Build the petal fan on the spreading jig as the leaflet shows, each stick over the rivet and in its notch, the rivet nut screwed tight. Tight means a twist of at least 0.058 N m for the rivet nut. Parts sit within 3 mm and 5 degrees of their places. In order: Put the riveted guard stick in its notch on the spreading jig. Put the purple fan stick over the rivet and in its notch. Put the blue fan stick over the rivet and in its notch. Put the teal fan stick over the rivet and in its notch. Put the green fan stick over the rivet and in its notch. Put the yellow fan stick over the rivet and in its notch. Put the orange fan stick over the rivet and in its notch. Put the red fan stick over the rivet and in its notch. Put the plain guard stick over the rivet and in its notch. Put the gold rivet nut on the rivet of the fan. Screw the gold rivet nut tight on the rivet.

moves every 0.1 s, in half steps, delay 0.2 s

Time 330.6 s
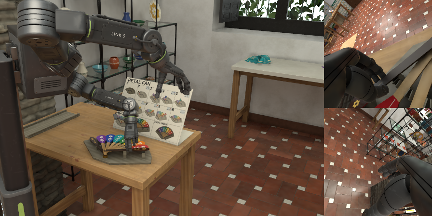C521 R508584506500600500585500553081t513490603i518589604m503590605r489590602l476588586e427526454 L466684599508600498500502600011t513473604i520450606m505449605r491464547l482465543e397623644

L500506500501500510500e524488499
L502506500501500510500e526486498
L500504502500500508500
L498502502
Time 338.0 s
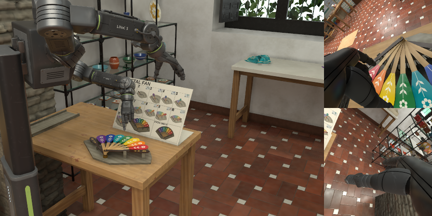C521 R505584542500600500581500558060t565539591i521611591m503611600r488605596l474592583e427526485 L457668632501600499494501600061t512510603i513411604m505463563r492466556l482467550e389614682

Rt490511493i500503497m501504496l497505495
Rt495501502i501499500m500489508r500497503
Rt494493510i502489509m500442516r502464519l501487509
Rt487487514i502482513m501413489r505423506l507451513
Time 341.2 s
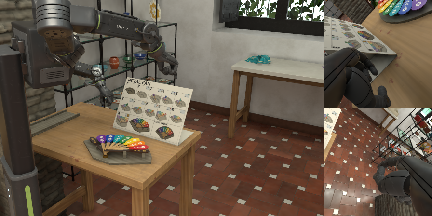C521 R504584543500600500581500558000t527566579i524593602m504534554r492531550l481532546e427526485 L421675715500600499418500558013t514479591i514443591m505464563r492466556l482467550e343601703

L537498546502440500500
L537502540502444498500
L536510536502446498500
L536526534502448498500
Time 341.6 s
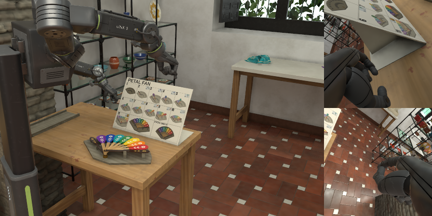C521 R504584542500600500581500558000t527566579i524593602m504534554r492531550l481532546e427526485 L427675724499600499403499525013t514479591i514443591m505463562r492467556l482467550e344601703

L536542532502448500500
L536556530502452500500
L532564526502456500500
L527562520502464498500
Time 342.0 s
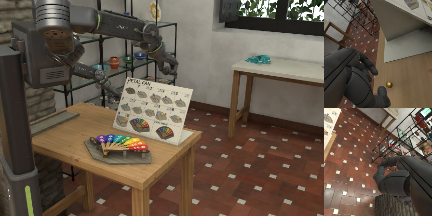C521 R504584542500600500581500558000t527566579i524593602m504534554r492531550l481532546e427526485 L433679730499600499400499496013t514479591i514443591m505464562r492467556l482467550e348603703

L521552515502472498500
L515538509502480500500
L510522503502488500500
hold
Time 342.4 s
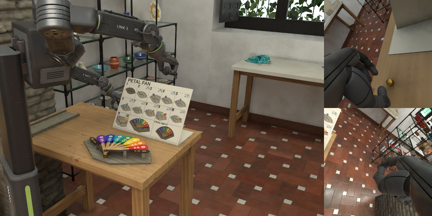C521 R505584542500600500581500558000t527566579i524593602m504534554r492531550l481532546e427526485 L437689734500600499403500477013t514479591i514443591m505464562r492467556l482467550e356608699

hold
L500500498
hold
hold
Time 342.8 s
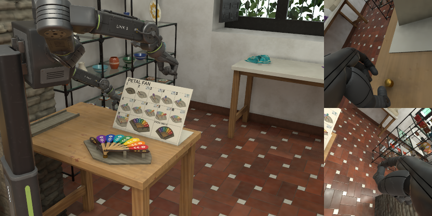C521 R504584542500600500581500558000t527566579i524593602m504534554r492531550l481532546e427526485 L438691734500600500404500473013t514479591i514443591m505464562r492467556l482467550e359610698

hold
L504514500
L510530499
L512540499
L508538500
L502530500
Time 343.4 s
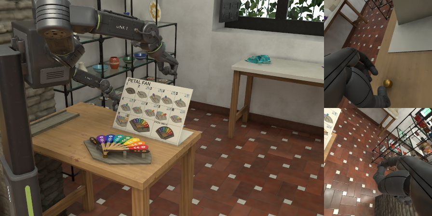C521 R504584542500600500581500558000t527566579i524593602m504534554r492531550l481532546e427526485 L438693734500600500404500473013t514479591i514443591m505464562r492467556l482467550e361611697

L498522500
L496514498
hold
hold
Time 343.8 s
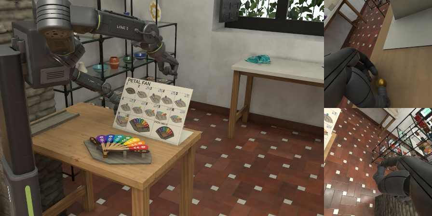C521 R505584542500600500581500558000t527566579i524593602m504534554r492531550l481532546e427526485 L440698734500600500404500473013t514479591i514443591m505464562r492467556l482467550e367613694

hold
hold
Lt500495500i500504501
hold
L498498500i500505500
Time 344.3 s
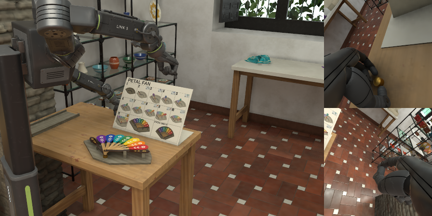C521 R504584542500600500581500558000t527566579i524593602m504534554r492531550l481532546e427526485 L439699734500600500404500473013t514479591i514443591m505464562r492467556l482467550e367614693

Li501505500
Lt501498500i501505500
Li501505500
Lt500501499i500501499
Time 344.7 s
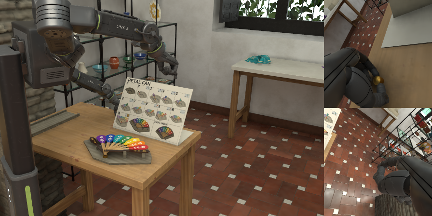C521 R504584542500600500581500558000t527566579i524593602m504534554r492531550l481532546e427526485 L439699734500600500404500473005t514474591i515449592m505464562r492467556l482467550e367614693

Lt500498497i500503497m500500499r500499498l500500499
Lt500495496i501505496m500500497r500500497l501500498
Lt501494497
Lt501494499i501506498m500500497r500500498l501500498
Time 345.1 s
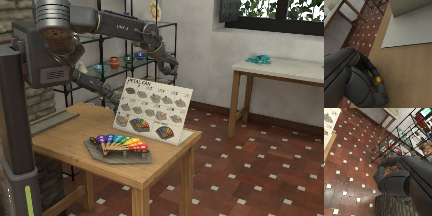C521 R504584542500600500581500558000t527566579i524593602m504534554r492531550l481532546e427526485 L439699734500600500404500473005t515474590i515451591m505464561r492466555l482467550e368614693

Lt500495499m500500497r500500498l500500498
Lt499498500i500503499r500500498l500500498
Lm500500497r500500498l500500498
Lm500499498r500499498
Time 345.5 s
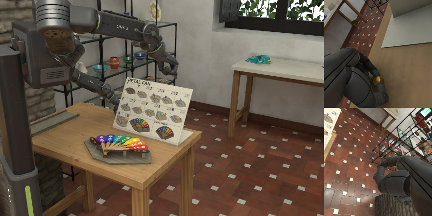C521 R504584542500600500581500558000t527566579i524593602m504534554r492531550l481532546e427526485 L439699734500600500404500473004t515473590i515451592m505463557r492466552l482467547e368614693

Lt500498499m500499499l500499499
Lm500500501
L498490500
L498480500
L498462500
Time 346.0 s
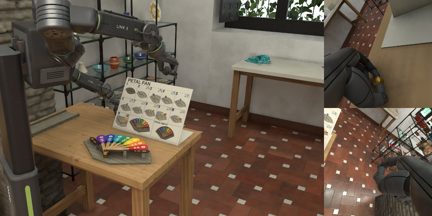C521 R504584542500600500581500558000t527566579i524593602m504534554r492531550l481532546e427526485 L439699734500600500404500473005t514474590i515451592m505463555r492466550l482466545e368614693

L498446498
L494422496500504500500
L487406491498512500500t501497499
L479404485498520500500t501496499i501504498m500500499r500499499l500500499
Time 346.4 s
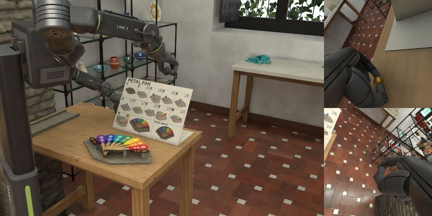C521 R504584542500600500581500558000t527566579i524593602m504534554r492531550l481532546e427526485 L440695735500600500404500473004t514474590i515451592m505463556r492466550l482466545e364612696

L473414480498530500500i501505498m500499498
L466434474498538500500t500495498i501505497r500499498l500499498
L462456468498546500500i501506497m500499498
L458474465498552500500t500494498
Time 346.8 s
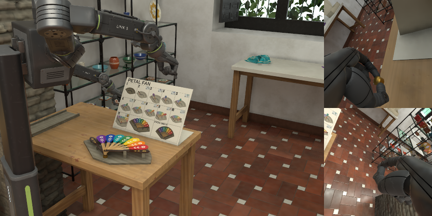C521 R504584542500600500581500558000t527566579i524593602m504534554r492531550l481532546e427526485 L437681733499600501402500481004t515474590i515451592m505463555r492465549l482466545e354605702

L458488461498558498500t500493498i501507497
L455494459498560498500r499499499
L455498453498564498500
L455498447500568500500
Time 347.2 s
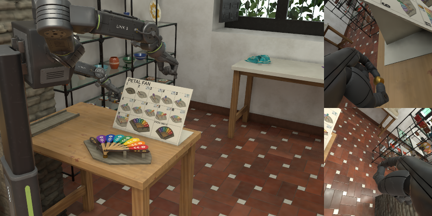C521 R504584542500600500581500558000t527566579i524593602m504534554r492531550l481532546e427526485 L431675728499600501400499507004t514473590i515451592m505462553r492464548l482465543e347601704

R496500500500498500500 L454498437498576500500
R492512506500492500500 L453500421498584500500
R485528517500482500500 L454500403498594500500
R476548534500468500500 L462500374498600500500
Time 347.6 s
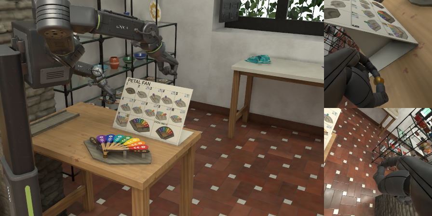C521 R504584543500600500581500558000t527566579i524593602m504534554r492531550l481532546e427526485 L424675720499600501409499542004t514473590i515451592m505462553r491464547l482465543e343601703

R467568548500454500500 L473500351498602500500
R460590565500440500500 L490498334498592500500
R453608577500430500500 L505498327498576500500
R447620587502422500500 L519498324498558500500
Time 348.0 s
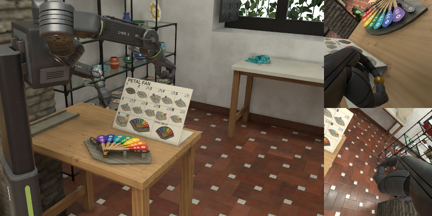C521 R501590547500600500572501569000t527566579i524593602m504534554r492531550l481532546e430529484 L418675703500600501442499581004t514473590i515451592m505462553r491464547l482465543e342601703

R444624594502416500500 L531498324496542500500
R440628600502414500500 L539498323498528500500
R440630602502412500500 L543498325
R440632604500412500500 L545498325
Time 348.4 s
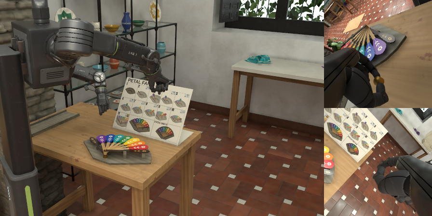C521 R494609560500600500539500592000t527566579i524593602m504534554r492531550l481532545e443540484 L420675676500600501475499597004t514473590i515451592m505462553r491464547l482465543e348605701

R440632604500412500500 L548500327498498498500t501494498
R440632604500412500500 L548504327498490498500i501508495
R438632602502412500500 L548508329498484498500
R438644598502414500500 L548516329498480498500
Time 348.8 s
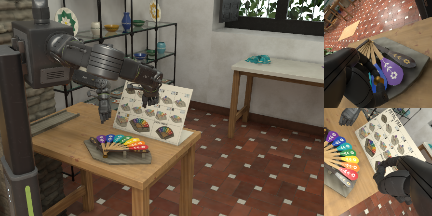C521 R486630576499600499491501600000t527566579i524593602m504534554r492531549l481532545e462559491 L427675648499600501481499598004t514473590i515451592m505462553r491464547l482465543e358614695

R436654596502414500500 L546524331498476498500t501493497
R436660592502414498500 L541530343498476498500e554554403
R433654588502416498500 L534532364500476498500
R435626576500422498500e510602634 L525528392500480498500
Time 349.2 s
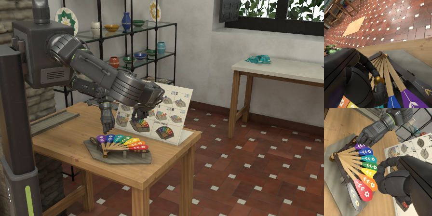C521 R477653592499600500446500584000t527566579i524593602m504534554r492531549l481532545e474584507 L434678621499600501472499596004t515474591i515451592m505462553r491464547l482465543e368624682

R438594562500432498500e503574616 L515522419500484498500
R446556541500444498500e501544586 L509512451
R456530527502456498500
R469512514502472498500 L500502492t500494498i501506497
